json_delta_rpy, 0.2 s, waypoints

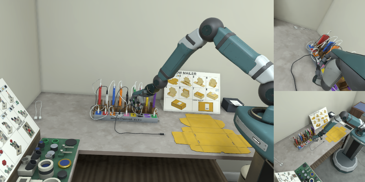R 522 -425 140, 15 6 -99, 56 -83 3, 4, tips 18 33 107, 19 59 109, 6 45 62. Base. Camera 659 735 707, -11 -92 -37, -99 8 10

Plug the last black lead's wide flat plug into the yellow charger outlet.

{"arm": {"position": {"x": 2.4, "y": -8.6, "z": -26.9}, "rotation": {"roll": 2.5, "pitch": -5.5, "yaw": -7.2}, "grip": 0.00, "thumb": {"thumb_x": 0.1, "thumb_y": 11.4, "thumb_z": -6.4}, "index": {"index_x": 2.3, "index_y": -13.5, "index_z": -8.6}, "middle": {"middle_x": 0.0, "middle_y": 0.5, "middle_z": -0.6}}, "base": {"forward": 0.1, "left": 0.0, "turn_left": 0.0}}
